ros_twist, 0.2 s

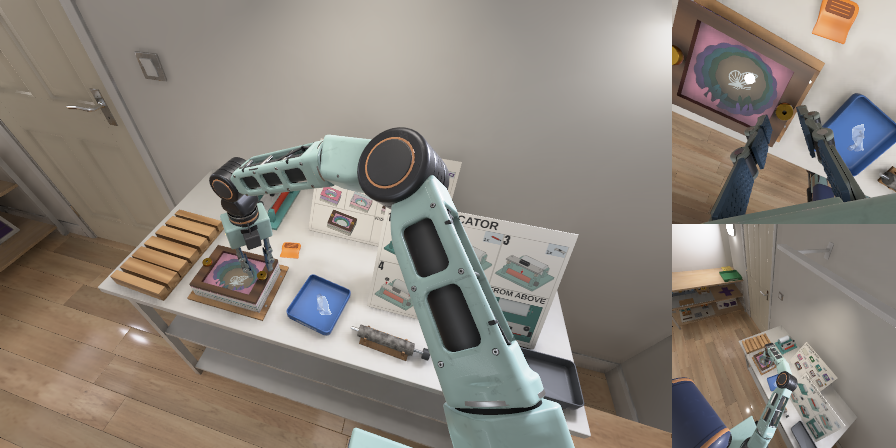R 395 490 119, 0 1 -100, 69 -73 0, 38. Base. Head 17 46. Camera -4 158 767, 67 21 -72, 30 -96 0

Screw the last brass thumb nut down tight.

twist: {linear: {x: 0.007, y: 0.002, z: -0.072}, angular: {x: 0.00, y: -0.01, z: 0.87}}
gripper: {position: 0.037}
cmd_vel: {linear: {x: 0.000, y: 0.000}, angular: {z: 0.00}}
head: {pan: 0.00, tilt: 0.00}
